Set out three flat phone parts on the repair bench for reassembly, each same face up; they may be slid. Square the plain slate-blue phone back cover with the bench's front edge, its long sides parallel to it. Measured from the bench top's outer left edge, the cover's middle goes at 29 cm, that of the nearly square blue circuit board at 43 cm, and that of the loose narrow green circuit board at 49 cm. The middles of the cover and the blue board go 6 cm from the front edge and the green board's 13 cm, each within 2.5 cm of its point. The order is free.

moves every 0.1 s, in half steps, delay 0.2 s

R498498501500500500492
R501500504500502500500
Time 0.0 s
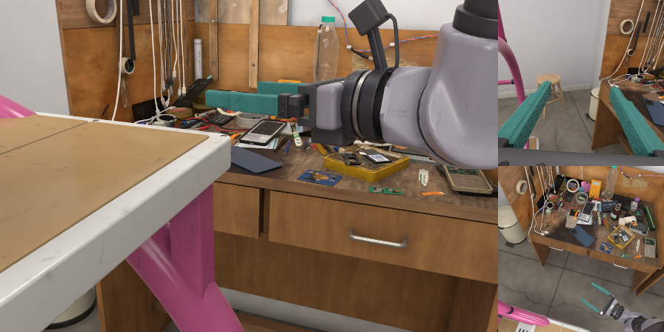C521 R497526380422507562563503578080e536428318

R507506508498504499500
R518514520493508498500
R530520531490514495500
R542530544488520493500
R552540555485524492500
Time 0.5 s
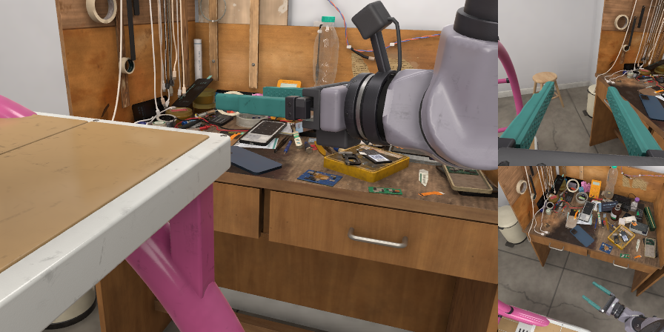C521 R500528383425510565566505575072e536428319

R563546563481528493500
R566548566481530491500
R566548566481530491500
R566548566481530491500e470510555
R568550567480532489500
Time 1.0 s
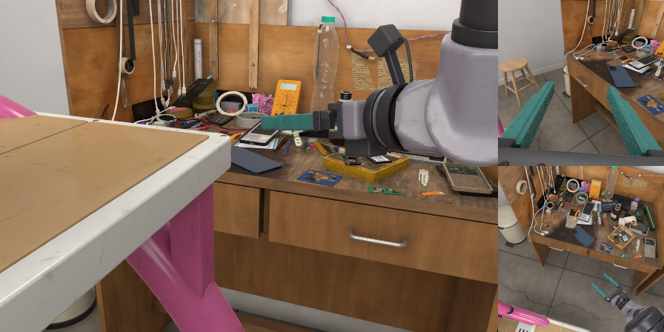C521 R514539397441524577580509559072e532431328

R568550567478532490500
R568550565479532492500
R568550567480530489500
R568550567480532489500
R566550566480532489500
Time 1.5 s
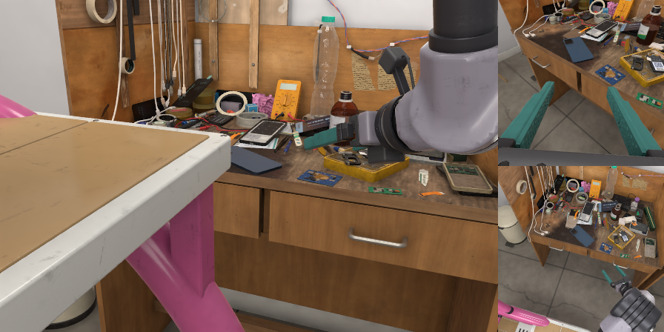C521 R534554417468544584595511530072e525435342

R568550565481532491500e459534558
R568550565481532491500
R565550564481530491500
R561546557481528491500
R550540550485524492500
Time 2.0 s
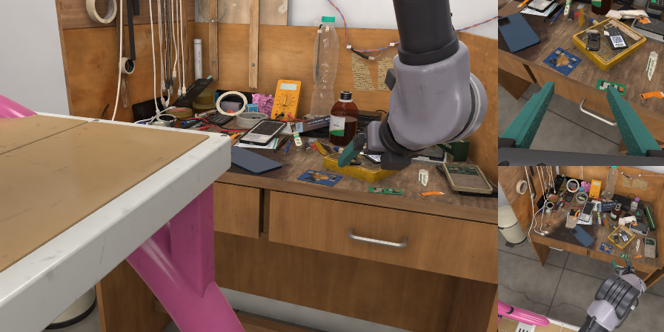C521 R553568435494560580600507502072e516445356

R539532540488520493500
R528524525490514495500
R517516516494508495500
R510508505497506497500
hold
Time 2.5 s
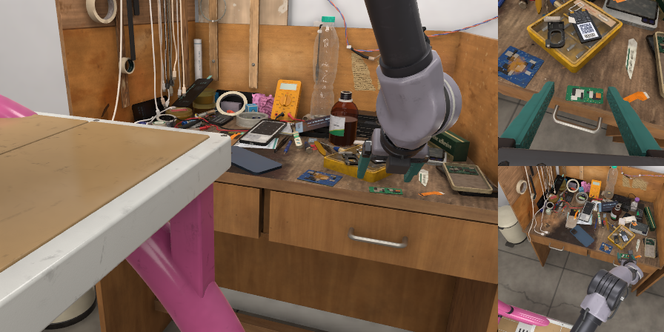C521 R564577446510569572599501485072e511456364

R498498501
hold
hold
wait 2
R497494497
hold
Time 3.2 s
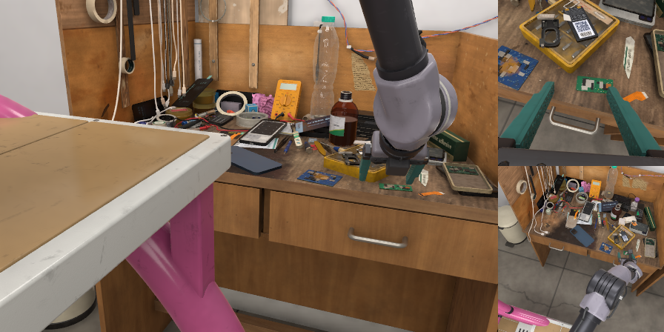C521 R565578447512569571599500483072e510458365

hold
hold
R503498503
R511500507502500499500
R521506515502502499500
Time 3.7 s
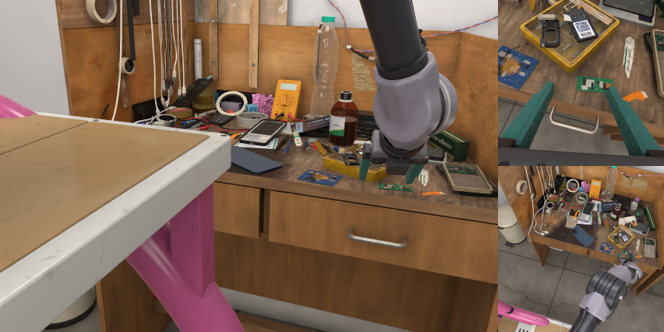C521 R565578447512569571599500483072e510457364

R529510519504504499500
R526510517504504499500
R518510511502504499500
R508508506
R500510500
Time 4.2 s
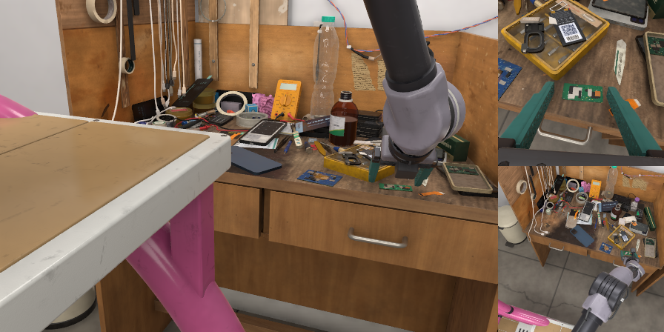C521 R571581451514568572598500481072e512464364

R499508498
hold
R498502501
R498502501500500500482
hold
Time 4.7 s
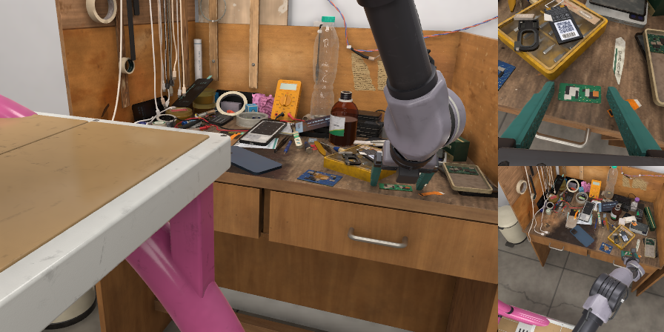C521 R572583451515568572598500480072e513467364

hold
hold
hold
R498502499500500500493
R498494499500500500504
R498482499e491486505
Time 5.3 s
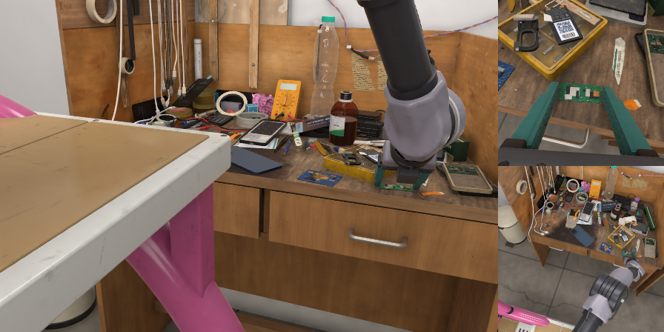C521 R572583451515567572598500480059e513467364

R496474501
hold
hold
hold
R499496498
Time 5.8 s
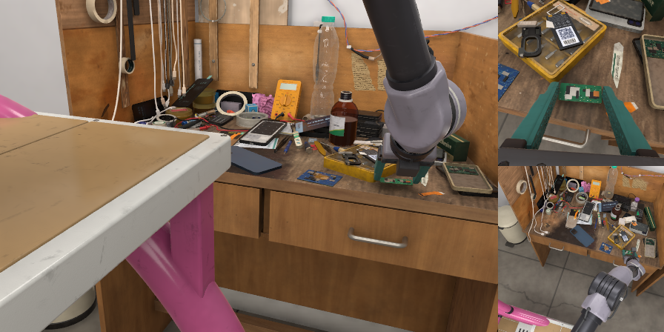C521 R571580452515568572598500480059e512464364

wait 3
R498486499
R494472502
R479458508
R463448515500498500500
R441446526500494500500
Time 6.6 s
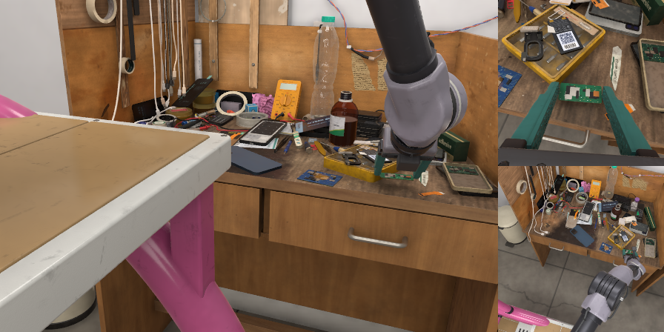C521 R571576452515567572598500480059e511462364

R424450537498492501500
R412462549498492501500
R408474557500492500500e447480526
R410490562500492500500
R414500569500492500500
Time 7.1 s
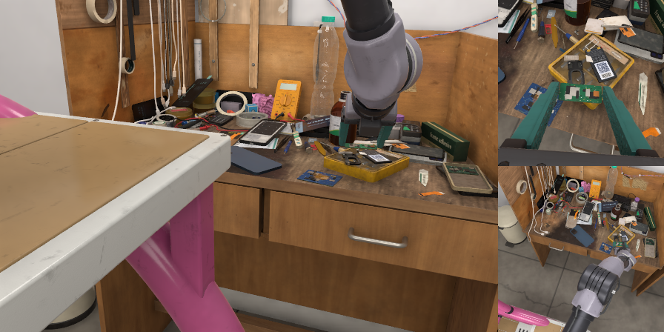C521 R553565462511568573599500485059e503450367

R424512573502492499500
R428524574502492499500
R438540571500494500500
R453550560500494500500
R467554543
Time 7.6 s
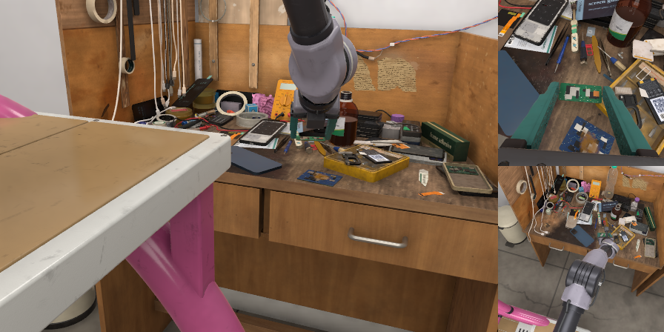C521 R532569481505568573600500493059e492456374

R483550526502498499500
R491538513
R497524503e493532504
R498512501
R498504499500500500510
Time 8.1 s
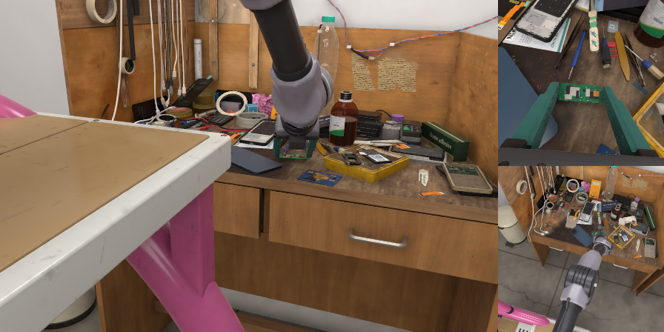C521 R526582490503568573600500495059e490474378

R499500498
hold
hold
R498500499
hold
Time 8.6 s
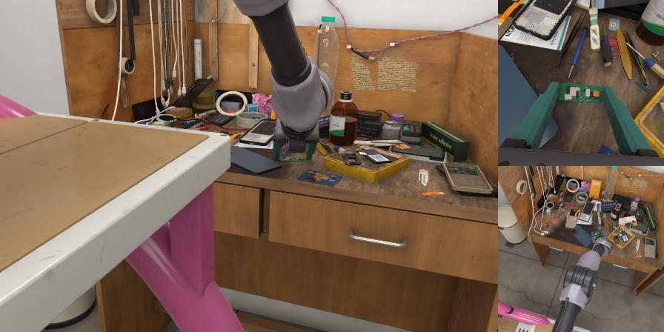C521 R526583490503568574600500495066e489476378

R499498498
R499488498
R499476498
R494460500
R489452497500500500460
R485454498500500500460
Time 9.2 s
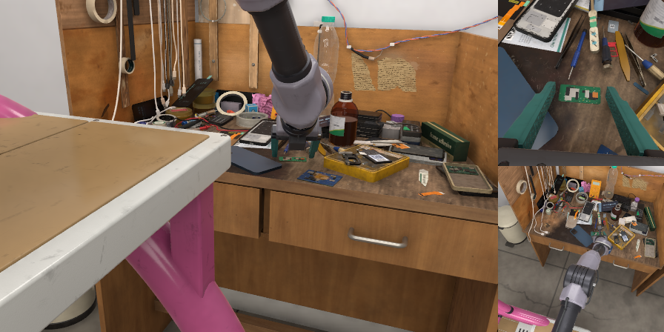C521 R526581490503568574600500495069e489474378

R482468497499500498460
R487482498
R495492497500500500460
R499498498500500500486
hold
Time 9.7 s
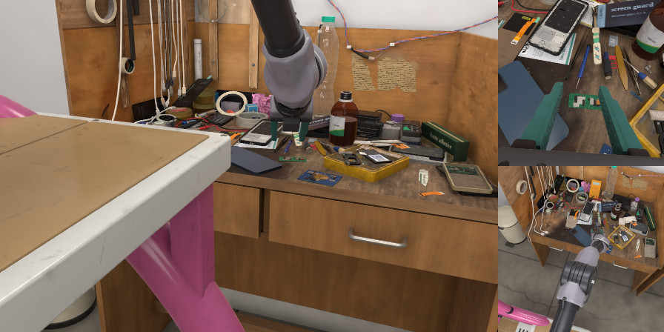C521 R522572490504568573600500495033e487464378

R498496499
hold
hold
hold
R498498499
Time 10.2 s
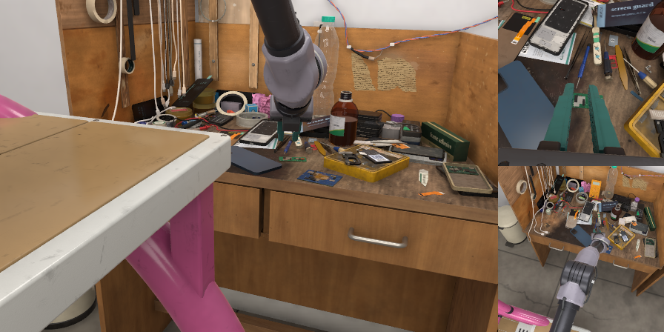C521 R522572489504568573600500495019e487464378

R492500500498502501500
R483506505496506501500
R472510511496512501500e487506506
R462514513494516502500e485508506
R455514516492522502500e479510508
R447512518492526500500e472510511
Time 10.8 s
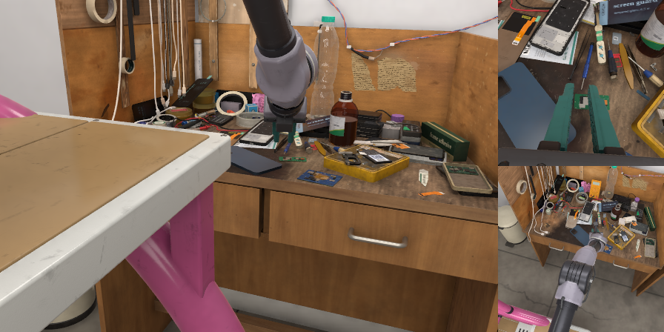C521 R520573491506569572600500492019e485465379

R445506519493530498500e468510512
R443502517495532497500e466512512
R440494516499534498500e464512511
R443486513501536498500e464512511
R444480508503536495500e464512511
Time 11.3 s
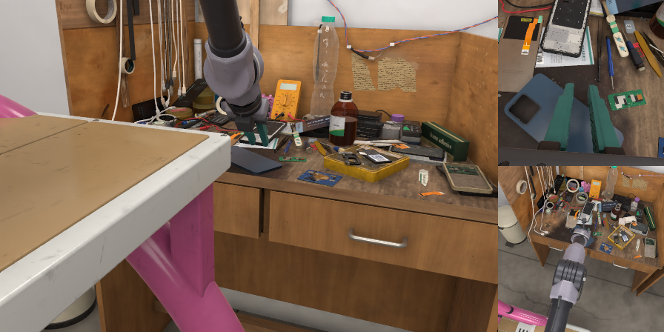C521 R507577495521574565595500470019e478468382

R451476504507534494500e467512508
R453472504508532493500e469512507
R461470501508528493500e473512506
R466472500507524496500e476508505
R475476499507518496500e480506504
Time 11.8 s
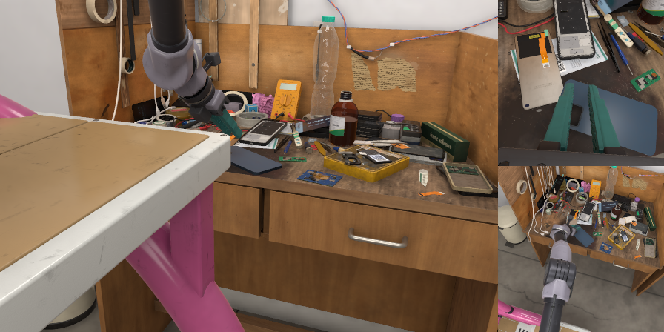C521 R493573498543571557581499441019e469471384

R483482499505512496500e486506502
R491488498
R496494499502502499500
R499496498
hold
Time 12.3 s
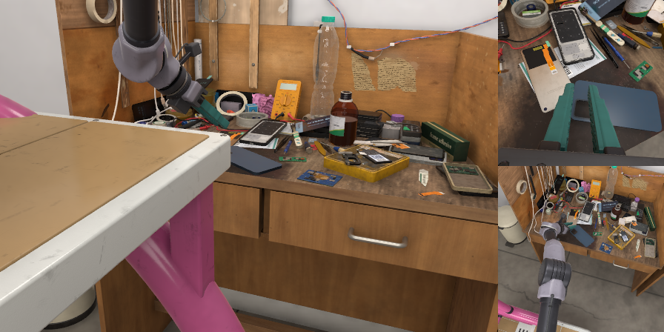C521 R486567498554566552569500428019e465472385

hold
R496508499500502500500
R492520500500504500500
R488538502500506500500
R488550502499508498500
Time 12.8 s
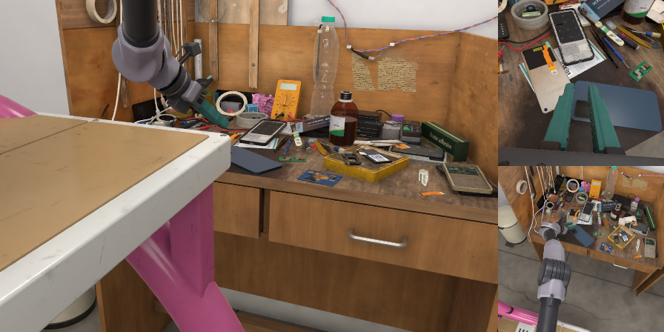C521 R486568498555565552569500427019e464473385

R490548501499508498500
R491536498
R498524499
R498518499
R498514499
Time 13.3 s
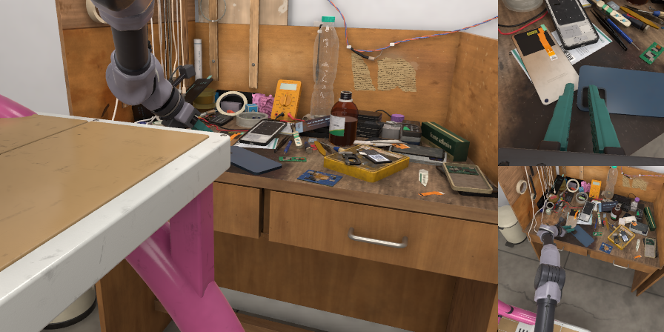C521 R484579499558566548564499423019e458488385

R498508499
hold
hold
R498496499
R498496499500500500481
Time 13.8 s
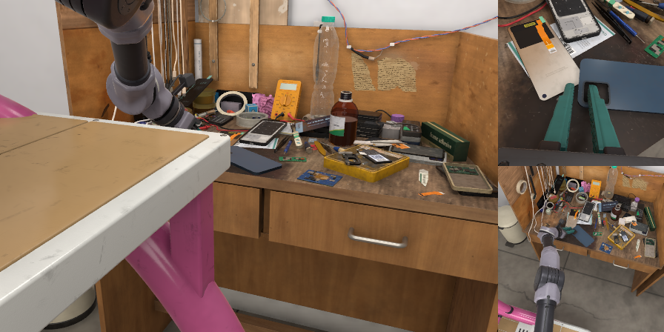C521 R484583499558565548564500423019e457492385

R500494500
R500492500
R500492500
R500494500
R500494500
R499494498
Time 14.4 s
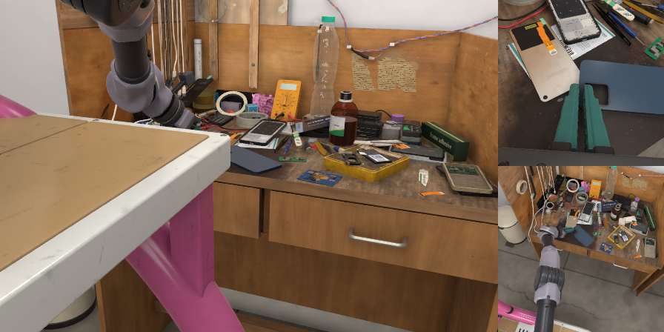C521 R484582499558566548564500423006e457491385

R498490492502498499500
R496490487502494499500
R491490478500488500500
R486494469498482501500
R475494464500476500500
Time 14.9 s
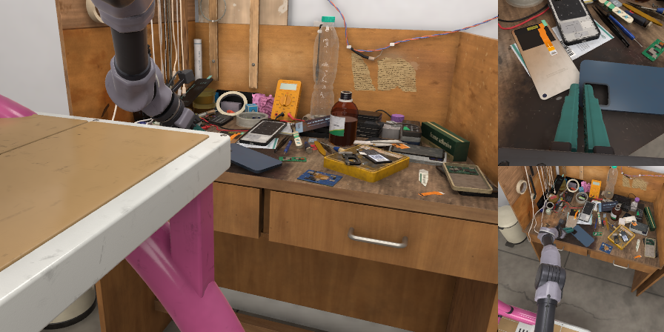C521 R483580497557565551567500426006e459486385

R458498465500470500500
R440502474498468501500
R430504488498466501500
R421504503500468500500
R420506513500472500500
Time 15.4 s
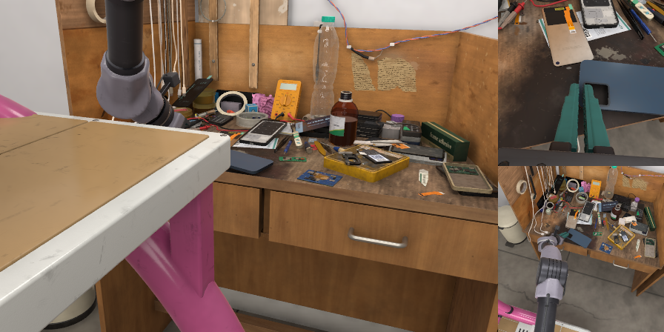C521 R472581490542565563583500445006e463469385

R430504517500478500500
R446504516501482502500
R464502513501488502500
R477502507500494500500
R489500503
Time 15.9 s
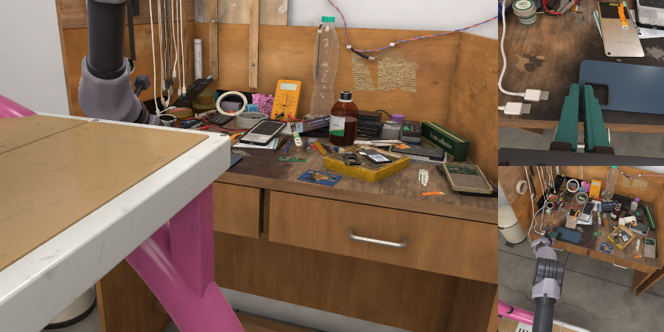C521 R455582493527566570593500464006e459469385

hold
hold
R499500498500500500512
hold
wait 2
R498496499
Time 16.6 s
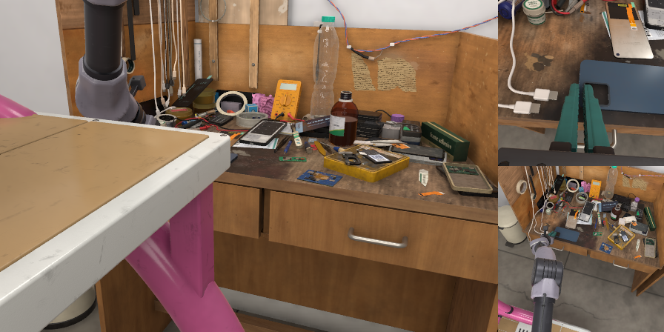C521 R453583494526566571594500466006e458471386

R498486499
R502474499
R513470496
R530472487500500500540
R558476476500502500540
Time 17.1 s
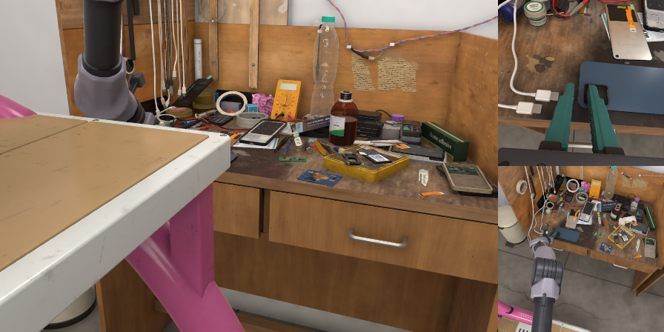C521 R453580494526566571594500466018e458468385

R585476468500506500540
R597482463498506501540
R599486462498506501540e561468482
R599492460498506501524
R599494460498506501500
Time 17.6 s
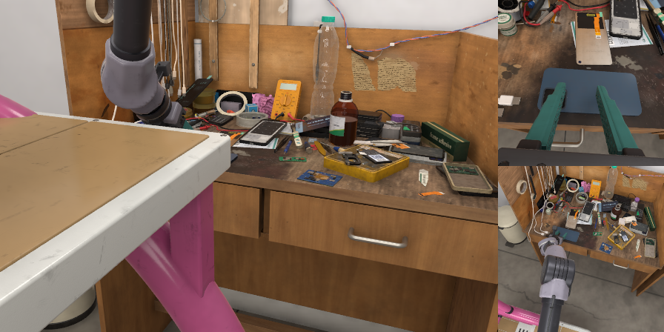C521 R470574488528566570593500463056e471459382

R601496461498506501500
R601498461498506501500
R599500462498506501500
R597500463498506501500e555494473
R597502463498506501500e552496472
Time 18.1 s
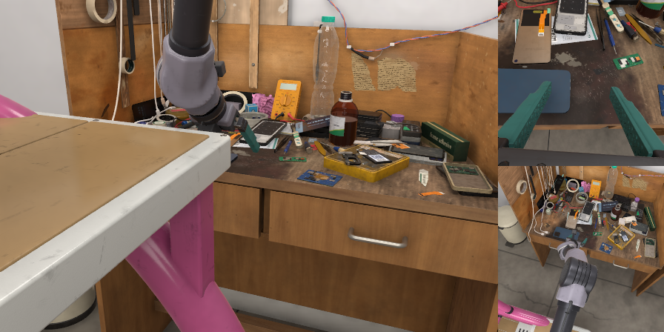C521 R498574478531567567591500458080e489455376

R597504463498506501500e556500471
R595508461498506501500e553506469
R586508466e548508473
R571510472500504500500
R554512478500504500500
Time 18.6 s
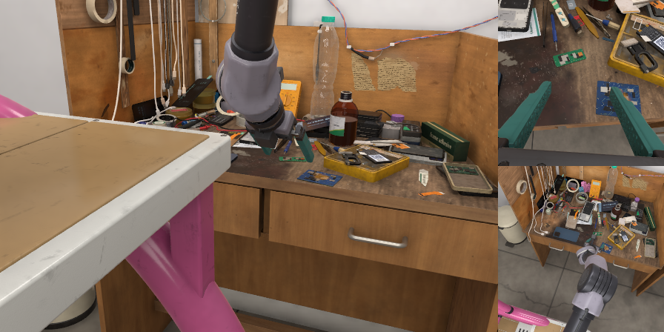C521 R524575468534569564588500453080e504454368

R533512486
R519510492
R505506496
hold
hold
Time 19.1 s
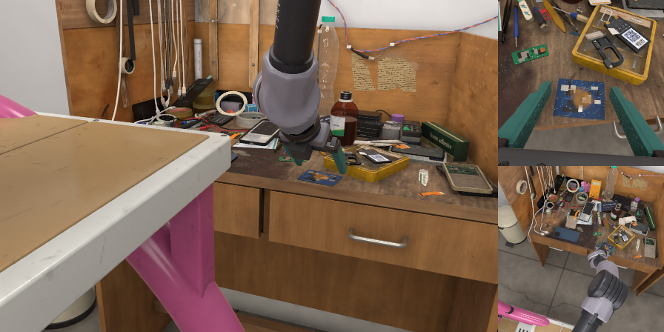C521 R538579463535569563587500451080e511458364

R498504499500502500500
R498512501
R498514501
R498510499
R498508499
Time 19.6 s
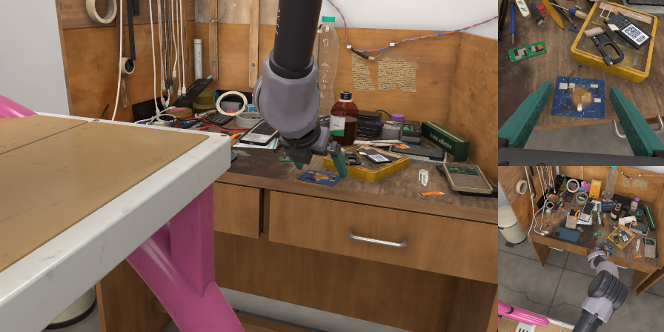C521 R538580463536569563587500450080e511460364

hold
hold
R500500500500500500489
hold
hold
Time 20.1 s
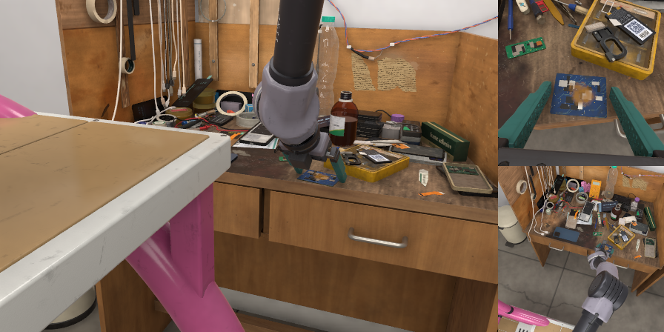C521 R538583463536569563587500450080e512462364

hold
R498498499
R498486499
R498476499500500500493
R500478500500500500504
